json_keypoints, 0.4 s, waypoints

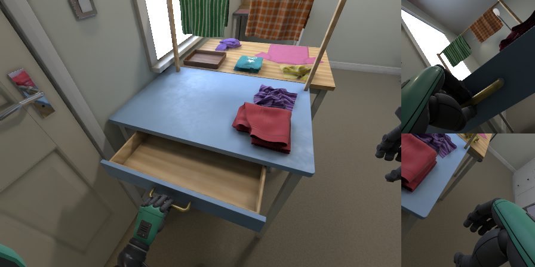R 454 -286 962, 0 0 -100, 98 -19 0, 44, tips 15 17 124, 21 77 126, 4 76 126, -12 77 122, -27 79 109. L 377 203 707, 84 -10 -53, -52 8 -85, 0, tips 15 -40 123, 20 -49 124, 5 -47 123, -13 -49 123, -28 -55 110. Base. Head 14 36. Camera 153 22 1275, 69 20 -70, 24 -97 -4
{"right": {"points": [454.3, -286.5, 1082.4, 422.3, -280.1, 962.5, 485.3, -292.5, 962.2], "thumb": [14.7, 17.1, 124.0], "index": [20.8, 76.6, 125.6], "middle": [4.4, 75.9, 125.5], "ring": [-12.5, 76.9, 121.7], "little": [-27.4, 78.6, 109.1]}, "left": {"points": [275.7, 215.1, 770.5, 371.6, 204.1, 698.4, 382.0, 202.4, 715.4], "thumb": [15.3, -39.8, 123.0], "index": [19.8, -49.4, 123.8], "middle": [5.2, -46.9, 122.9], "ring": [-12.6, -48.9, 122.5], "little": [-28.1, -55.0, 110.4]}, "base": [0.0, 0.0, 0.000], "head": [0.249, 0.621]}

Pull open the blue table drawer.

{"right": {"points": [452.1, -286.5, 1083.5, 420.7, -280.2, 963.5, 483.1, -292.5, 963.4], "thumb": [14.6, 17.2, 124.0], "index": [20.8, 76.7, 125.6], "middle": [3.6, 75.8, 125.8], "ring": [-12.8, 77.3, 121.6], "little": [-27.5, 78.7, 109.1]}, "left": {"points": [254.1, 216.5, 771.7, 349.4, 205.4, 699.0, 360.0, 203.9, 715.9], "thumb": [20.3, -75.1, 102.8], "index": [19.6, -32.2, 114.8], "middle": [5.0, -41.9, 120.1], "ring": [-11.5, -43.4, 119.9], "little": [-26.4, -49.4, 108.3]}}
